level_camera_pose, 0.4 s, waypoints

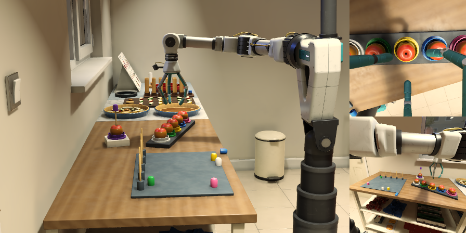R -19 426 2187, 0 100 0, 74 0 67, 70, tips 0 -38 189, 41 23 200, -35 20 195. Base. Camera 1379, 0 22 98, 100 1 0
R495607797500600500574500567070t500500500i500500500m500500500 B500500500

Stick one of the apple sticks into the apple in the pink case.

R490607779500600500574500567034t500518479i482490468m516490473
